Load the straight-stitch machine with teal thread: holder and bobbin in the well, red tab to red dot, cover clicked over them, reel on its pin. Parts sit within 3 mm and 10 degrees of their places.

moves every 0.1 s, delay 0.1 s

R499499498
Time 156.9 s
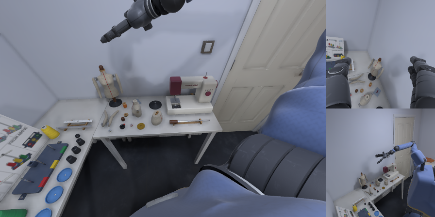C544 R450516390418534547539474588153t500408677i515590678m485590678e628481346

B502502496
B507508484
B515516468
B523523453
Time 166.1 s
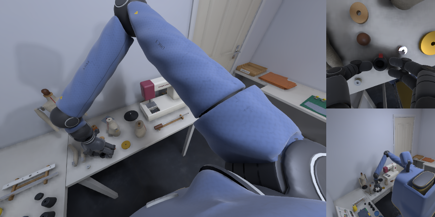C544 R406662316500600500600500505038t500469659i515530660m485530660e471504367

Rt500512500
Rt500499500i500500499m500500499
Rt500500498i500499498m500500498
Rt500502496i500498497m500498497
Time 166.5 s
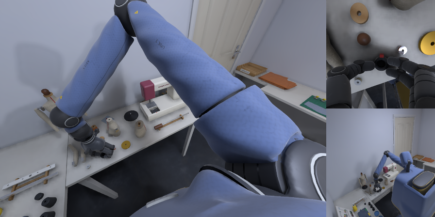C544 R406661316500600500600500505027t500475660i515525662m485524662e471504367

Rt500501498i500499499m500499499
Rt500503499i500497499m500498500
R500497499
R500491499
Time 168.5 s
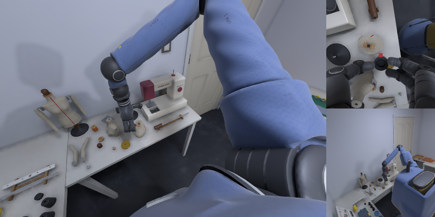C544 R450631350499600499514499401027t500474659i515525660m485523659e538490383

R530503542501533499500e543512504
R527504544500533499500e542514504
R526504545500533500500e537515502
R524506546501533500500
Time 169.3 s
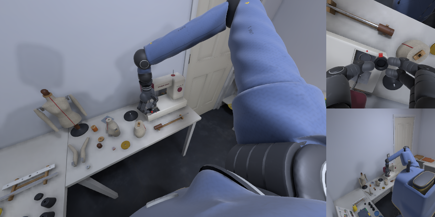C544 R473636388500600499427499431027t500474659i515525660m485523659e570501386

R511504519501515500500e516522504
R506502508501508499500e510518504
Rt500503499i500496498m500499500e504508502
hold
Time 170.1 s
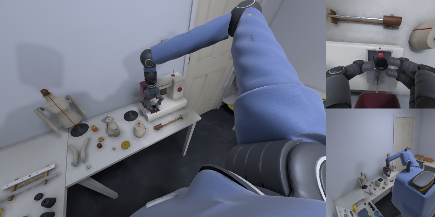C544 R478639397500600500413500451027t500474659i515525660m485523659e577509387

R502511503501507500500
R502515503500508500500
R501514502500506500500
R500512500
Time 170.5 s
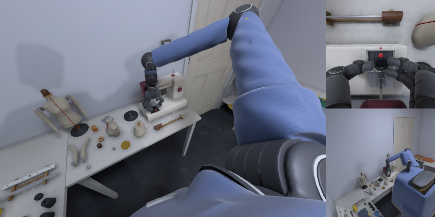C544 R479644399500600500409500459027t500474659i515525660m485523659e577512388

R500509499
R500508498e500506502
R500507498e500503501
hold
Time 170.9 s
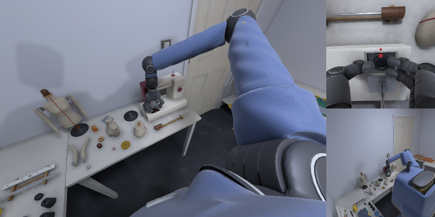C544 R479648399501600500408501460027t500474659i515525660m485523660e576515389

Rt500504499i500495498m500498499
Rm500497499
Ri500494498
Rt500503499i500495498m500498499
Rt500501500i500498500m500499500
Rt500499500i500501500m500501500
Rt500498500i500503500m500503500
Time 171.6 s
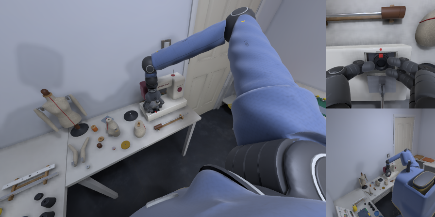C544 R479648399501600501408501460027t500474658i515525660m485523660e575514389

Rt500497500
hold
hold
Rt500497502i500503501
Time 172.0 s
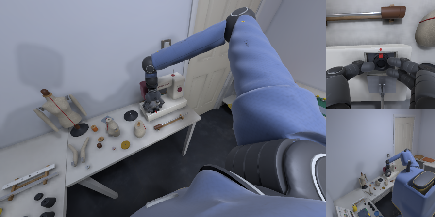C544 R479648399501600500408501460029t500474657i515525659m485526660e575514389

Ri500504502
R500502499t500496503
Ri500505502
R500501499t500502503i500499502m500496501
R500494499t500504502i500497501m500495500
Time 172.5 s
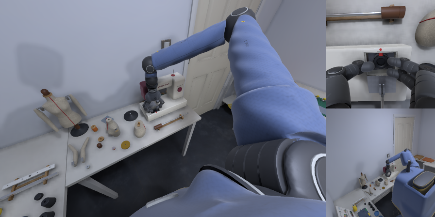C544 R479648399501600500408501460030t500474657i515525659m485526660e575514389

R501486499i500496501
R505481500499500501500t500504500i500495500m500496500
R512480502499500502500t500500499i500499499m500499499
R525486506499499502500t500502498i500498499m500497499
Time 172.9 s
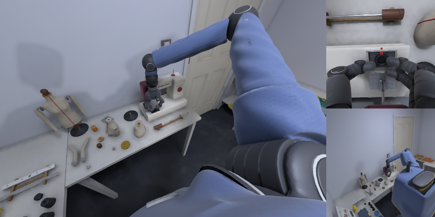C544 R480644399500600500408500460022t500478659i515522660m485521660e578512387

R536493509499498503500t500499500m500499500e542505488
R546498513499498504500t500501500i500497500m500498500e553507483
R551498514498498504500i500499501m500500501
R553496515498498504500i500499500m500499500
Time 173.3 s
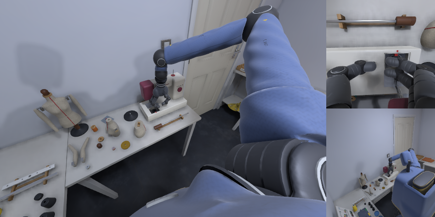C544 R494641403496600498409495458019t500478658i515520659m485519660e596513382

R552492516499498504500m500501500
R552491517500497505500
R552490517500497505500e553524471
R552490518500498505500e548525471
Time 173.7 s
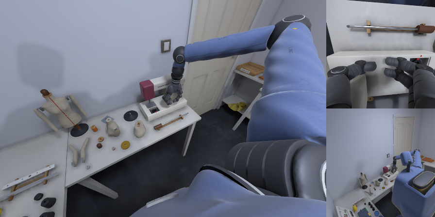C544 R516639410489599496411488455018t500479658i515519660m485519660e620520371

R551491520500498504500e540521473
R550493523500497504500e534518475
R548496525500497504500e528514478
R545503529501498504500e518512485
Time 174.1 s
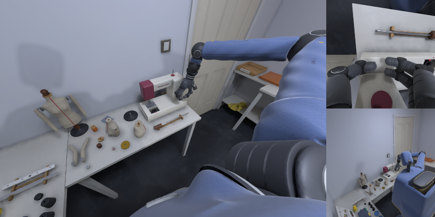C544 R537636419481598495414481452018t500479658i515519660m485520660e638529359

R540511533501498503500e509509493
R532520537500498501500
R523525540500498500500
R511525544
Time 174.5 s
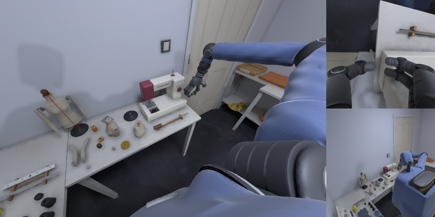C544 R554640433476597494417476449018t500479658i515519660m485520660e642533356

R501521547502499499500
R490514550503500499500e458494533
R483509551503501499500e454497534
R476503550503502498500e452507534
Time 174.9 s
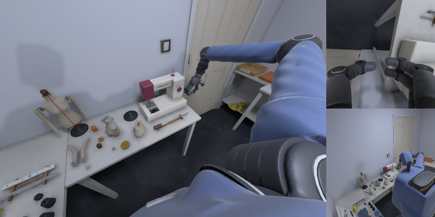C544 R557650453476597494418477448018t500479658i515519660m485520660e629532366

R471502547503503498500
R464504540502503497500
R457506531501502497500
R454509513499501496500
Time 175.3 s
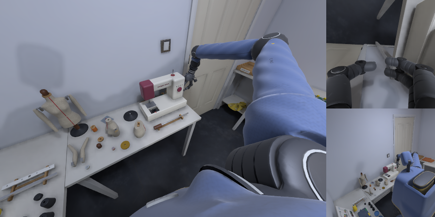C544 R547652473479598496416480450018t500479658i515519660m485520660e609533379

R458510497497501496500
R468508488497501496500
R478506486498501497500
R489503490
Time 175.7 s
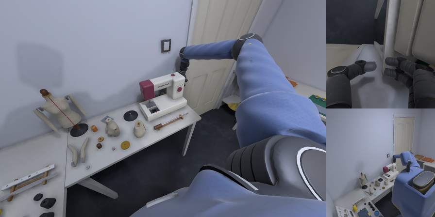C544 R531657475484598492414482452018t500479658i515519660m485520660e593535387

hold
R499498499
hold
hold
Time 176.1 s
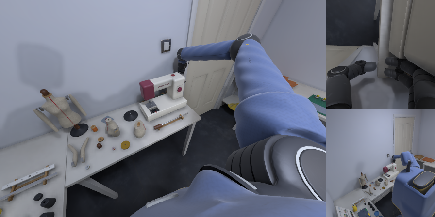C544 R528658473485599492414483452018t500479658i515519660m485520660e592535387

hold
R500497498
R500496498
Re494498502
hold
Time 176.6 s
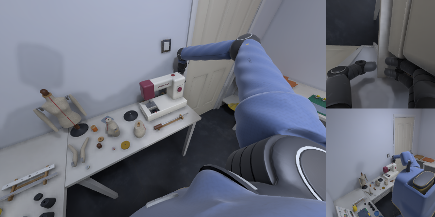C544 R528658472485599492414483452018t500479658i515519660m485520660e592535387

hold
hold
R504499494
R507498489500501500500
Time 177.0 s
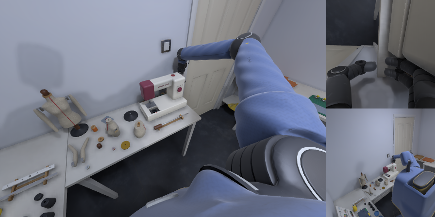C544 R528658473485599492414483452018t500479658i515519660m485520660e592534387

R509498487500503500500
R511498485500504500500
R514498482501504500500i500500501
R516498479501503501500
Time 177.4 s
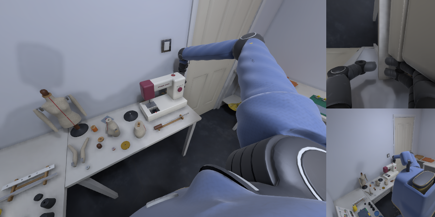C544 R531658469485599491411483457018t500479658i515519660m485520660e596534385

R517498477502502501500
R517499476502502501500
R517499475502501502500
R516499475502501502500
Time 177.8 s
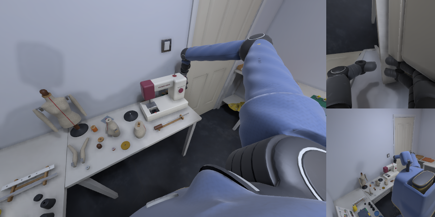C544 R535658465486599492407484467019t500479658i515520661m485520660e603535382

R515499475502500502500i500499499
R515499476502500502500
R514499475502500502500i500499498
R514499475503500501500i500498498
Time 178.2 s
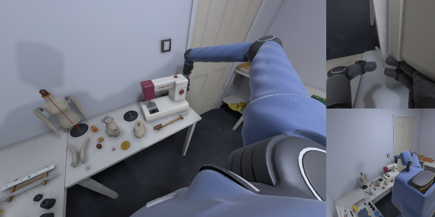C544 R539657460485599493405483474019t500479658i515521661m485520660e611536378

R513499475502500501500
R512499476502500502500
R508499481t500500501i500497498e517504490
R505499485e511500493
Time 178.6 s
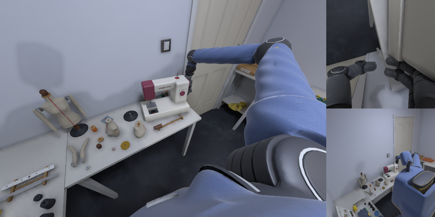C544 R543657455484599495403484481019t500479658i515521661m485520660e618537374

R503499488e508502495
Ri500497498
hold
Ri500497498
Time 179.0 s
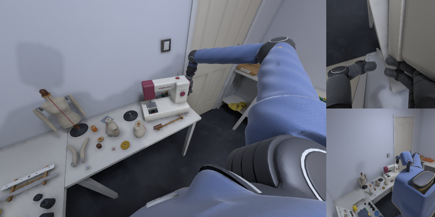C544 R544657454484599495403483481019t500479659i515520660m485520660e619536373

hold
Ri500497498
hold
hold
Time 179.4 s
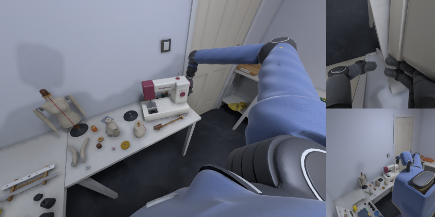C544 R544657453484599495404483480019t500479659i515520660m485520660e620536373

hold
hold
hold
hold
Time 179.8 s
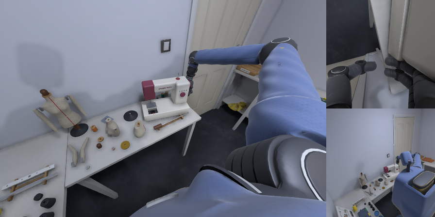C544 R544657453483598495404483478018t500479659i515519659m485520660e621536373

Ri500499500
R499499502
R497499509i500499501
R494497516501496499500i500500501
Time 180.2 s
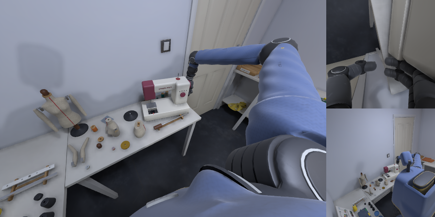C544 R544658453483598495404483478018t500479659i515518659m485520660e620537373

R491494521503490498500i500501501
R487492523505485496500i500502501
R484490522506481493500
R478489518507479492500
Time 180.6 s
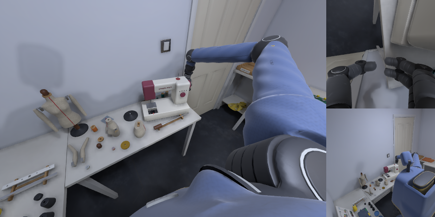C544 R541656462486599497407486465018t500479659i515518660m485520660e612535378

R470488512507478492500e462484515
R464488503506477494500
R461489493505475496500
R461491487503476498500
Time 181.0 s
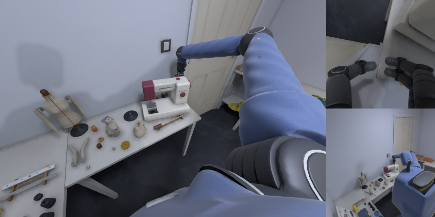C544 R529653467496600503423499437019t500479659i515519660m485520660e597528384

R459492486502480499500
R457494485501486499500e477505509
R457496484501491499500e478509509
R459497483500495500500e478506508
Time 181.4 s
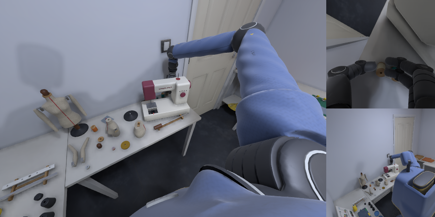C544 R512650463498600505444503417019t500479659i515519660m485520660e589526387

R462497483499497501500
R465498483
R468500485499500502500
R470505486500502504500
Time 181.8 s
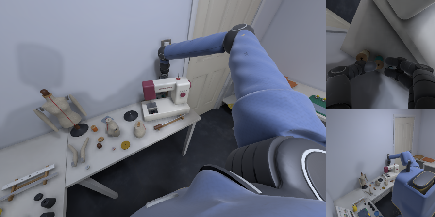C544 R496650456497600504449502414019t500479659i515519660m485520660e581527390

R472510488501503505500
R476512490502503505500e496513503
R479511493503503505500e498511502
R486507494502502504500e501509501
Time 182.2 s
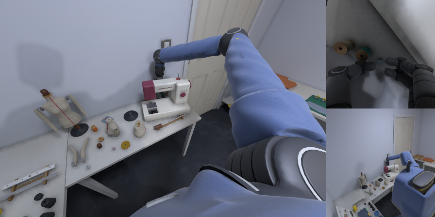C544 R485654452492600506446500416019t500479659i515519660m485520660e578531391

R494503496e500507501
hold
hold
hold
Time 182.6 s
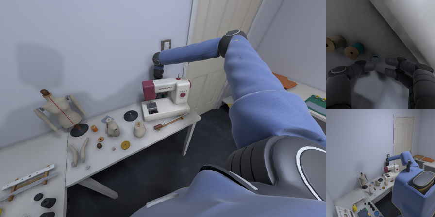C544 R481656450489599508444500417019t500479659i515519660m485520660e578532391

R500502501502501502500
R501507503503502504500
R503510504
R502508504
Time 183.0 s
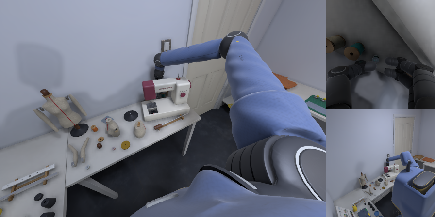C544 R481658451486599510443500418019t500479659i515519660m485520660e581534391

R502506504
R503504504
R503503504
R502502503
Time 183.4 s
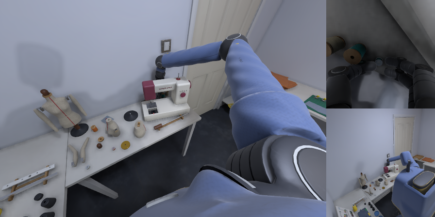C544 R482662454486598510443500418019t500479659i515519660m485520660e581536391

R501502501
R500502499
hold
hold
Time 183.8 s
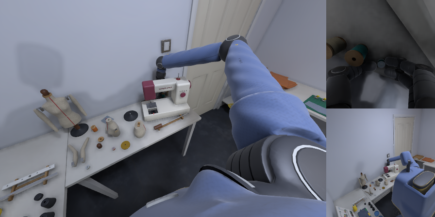C544 R483663455485598510443500418019t500479659i515519660m485520660e581537391

hold
Rt500505500i500495500m500495501
hold
Rt500505500i500495500m500495500
Rt500504500i500495500m500494500
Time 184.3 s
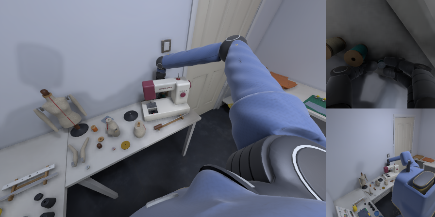C544 R483663455485598510443500418011t500483659i515516660m485516661e581537391

Rt500498500i500501500m500494500
Rt500500499i500499499m500498499
Rt500502497i500498498m500498497
hold
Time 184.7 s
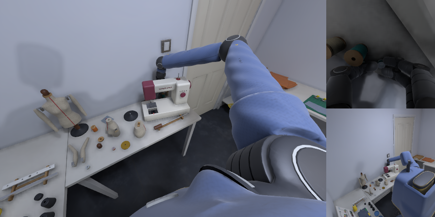C544 R483663455485598510443500418009t500482659i515515660m485513661e581537391

hold
Rt500503499i500497499m500498499
R499496499
R499491498
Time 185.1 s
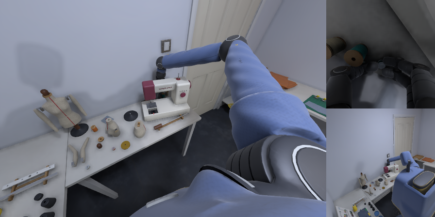C544 R483663455485598510443500418008t500484658i515514660m485514660e581537391

R499484498499500499500
R500478497498500498500
R500478497498500496500e489486501
R501482496498500495500
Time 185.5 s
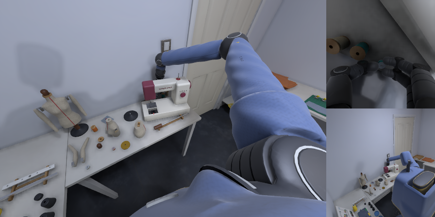C544 R483657454487599509443500418008t500484658i515515660m485514660e581535391

R500488497498501496500
R500494498
R500498499499500499500
hold
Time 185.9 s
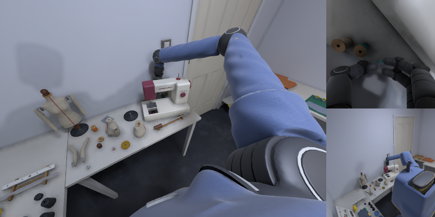C544 R483653453491599506442500418008t500484658i515515660m485514660e577530391

hold
R505494499499498499500
R511489499498497498500
R514481498497497497500
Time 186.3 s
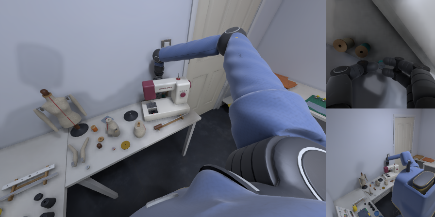C544 R485652454492600505444500417008t500484658i515515660m485514660e577530391

R512475497497497497500
R508469497498498498500
R504465497498499498500
R500461497e495480497
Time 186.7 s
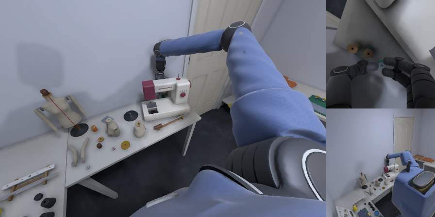C544 R489642453495600501447498415008t500484658i515515660m485514660e578525390

R498459496499501498500
R497457495e493476496
R496456495500503499500e492471494
R496455495501504500500e495469492
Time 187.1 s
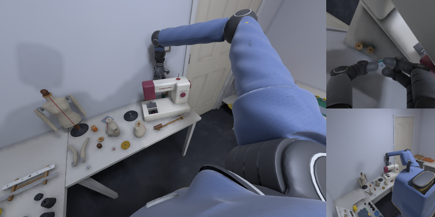C544 R489625452496600500446498416008t500484658i515515660m485514660e577515388

R496455493501505500500e498474492
R497453487501507500500e501470489
R498453479500509500500e505470487
R500457469500511501500e513475486
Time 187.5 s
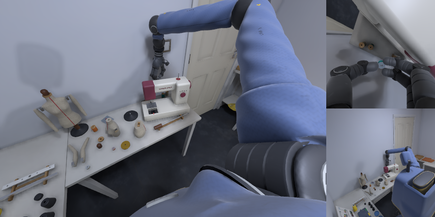C544 R487606448496600502439500421008t500484658i515515660m485514660e578502384

R502465460499513501500e517475484
R504476453499514500500e519480485
R504485448498514500500e520491489
R503494446498514500500e520498492
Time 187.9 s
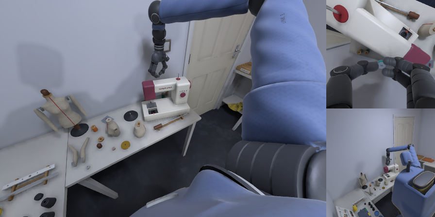C544 R488594432496600503425499434008t500484658i515515660m485514660e585490377

R503500446497513499500e515490489
R501507447497511499500e509491492
R499515450498510498500e506501498
R496525457498508498500e500511506
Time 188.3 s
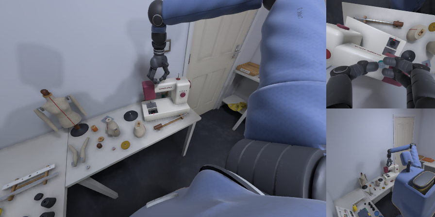C544 R489595410497600502414498449008t500484658i515515660m485514660e592486372

R492535464498505498500e495521513
R488541472498504499500
R487547480499503499500
R486548488
